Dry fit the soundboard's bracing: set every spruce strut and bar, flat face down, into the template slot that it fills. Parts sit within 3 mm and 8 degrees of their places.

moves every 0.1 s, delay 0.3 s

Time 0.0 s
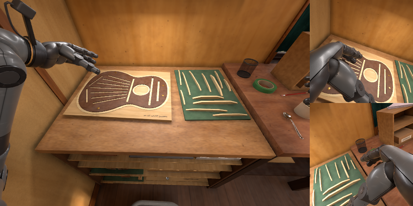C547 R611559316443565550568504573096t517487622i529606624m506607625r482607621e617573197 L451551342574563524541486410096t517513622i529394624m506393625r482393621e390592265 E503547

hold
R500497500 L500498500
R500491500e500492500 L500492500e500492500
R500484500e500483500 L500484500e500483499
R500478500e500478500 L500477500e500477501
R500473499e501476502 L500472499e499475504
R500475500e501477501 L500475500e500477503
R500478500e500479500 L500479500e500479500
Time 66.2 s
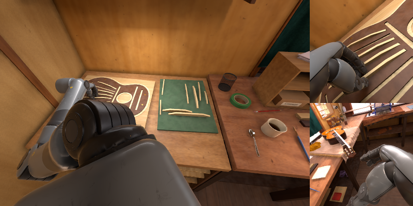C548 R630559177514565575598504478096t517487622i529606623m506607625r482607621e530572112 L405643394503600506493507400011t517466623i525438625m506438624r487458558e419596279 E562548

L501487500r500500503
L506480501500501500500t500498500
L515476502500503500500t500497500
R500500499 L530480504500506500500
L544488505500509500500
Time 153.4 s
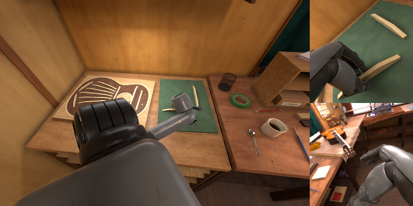C548 R630559177514565575598504478096t517487622i529606623m506607625r482607621e531573112 L536646367501600505493505400018t517471624i525436625m506436625r487460566e459621293 E562548

Lt500495500i499506500m500506500
Lt500500499m500501499
Lt500494498i500502499m500503498
Lt501488496i500504498m500505497r500500497
L499499500t502483495i500505497m500506497
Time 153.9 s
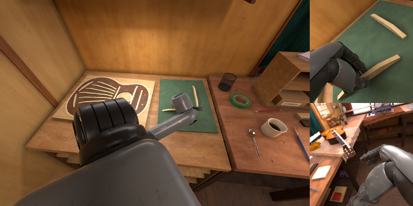C548 R630559177514565575598504478096t517487622i529606623m506607625r482607621e531573112 L536645367501600505493505400007t517466624i524442625m506442626r487460566e459621293 E562548

L499494500t502485495r500500497
L499488501i499507497m500507497r500500497
L498481503500502500500r500500497
L494476507500505500500r500500497
L486477513500511501500
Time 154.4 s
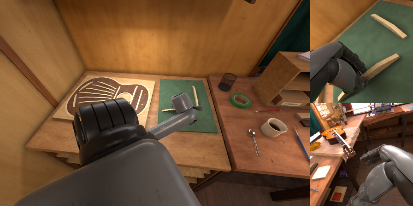C548 R630559177514565575598504478096t517487622i529606623m506607625r482607621e531573112 L536645367501600505493505400005t517464624i524442625m506443625r487460564e459621293 E562548

L477482518500518501500r500499497
L471488521500523501500
L468493522500526501500
L468497519500527500500r500499498
L469499517501527500500
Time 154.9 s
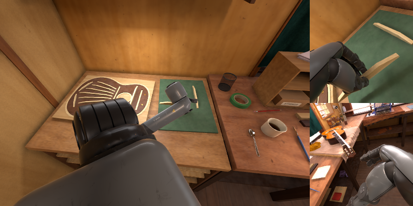C548 R630559177514565575598504478096t517487622i529606623m506607625r482607621e530573112 L532635371501600505480505402005t517464623i524442625m506443625r487460560e454619297 E562548

L470500515501527500500
L471501513501527500500
L471501512500527500500
L471501511500527501500
L470501509500527501500
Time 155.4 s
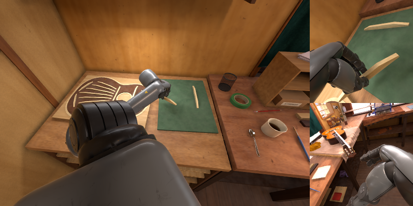C548 R630559177514565575598504478096t517487622i529606623m506607625r482607621e531573112 L514632382502600505432506427005t517464623i524442625m506443625r486458556e434607300 E562548

L469501507500527500500
L466501506500528500500
L465501505500527500500
L466502504499524500500
L467503503499522500500
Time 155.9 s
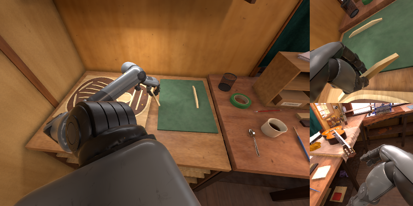C548 R630559177514565575598504478096t517487622i529606623m506607625r482607621e531573112 L498632388505600506405506469005t517464623i524442625m506443625r486458556e423593306 E562548

L471506501499518500500
L476509500500513500500
L485511500500508500500
L494511500
L499508499
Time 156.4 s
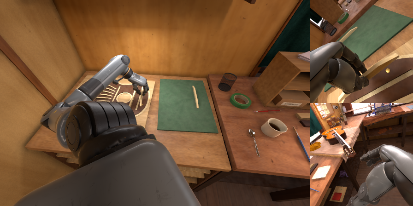C548 R630559177514565575598504478096t517487622i529606623m506607625r482607621e531573112 L481633390508600504401508512005t517464623i524442625m506443625r486458556e422588311 E562548

L501503499
L500501500
L500500500
L499501500
L498503501500502500500
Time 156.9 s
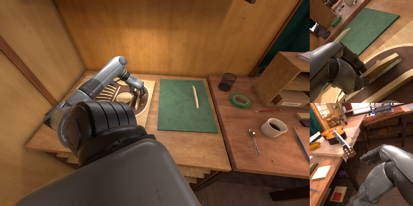C548 R630559177514565575598504478096t517487622i529606623m506607625r482607621e531573112 L477637390509600504402508519005t517464623i524442625m506443625r486458556e423589312 E562548

L498507501501503500500
L500508501501501500500
L501506500500498500500
L501503500
hold
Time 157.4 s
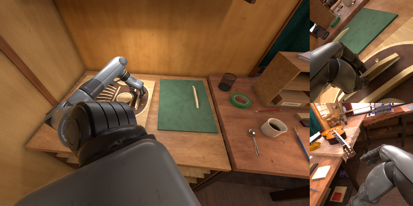C548 R630559177514565575598504478096t517487622i529606623m506607625r482607621e531573112 L477639390509600504403508521005t517464623i524442625m506443625r486458556e423589312 E562548

hold
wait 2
L501501500499501499500
L502502499498503499500
L501503500498502499500
L500504500498501500500
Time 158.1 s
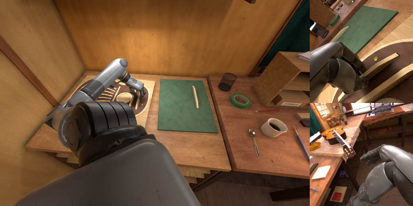C548 R630559177514565575598504478096t517487622i529606623m506607625r482607621e531573112 L477641390509600504402508520005t517464623i524442625m506443625r486458556e424590312 E562548

hold
L501501500
hold
hold
Lt501490497i500506498m500505498
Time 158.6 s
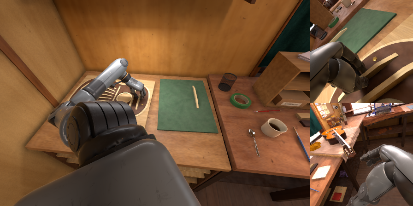C548 R630559177514565575598504478096t517487622i529606623m506607625r482607621e531573112 L478642390510599501403510522005t517464623i524442625m506443625r486458556e425590314 E562548

L501500500501500501500t500497499i500502499m500502499
R500500500 Lt500501500i500499500m500499500
Lt500501500i500498500
Lt500501500i500498500m500498500
Lt500502500i500497500m500497500
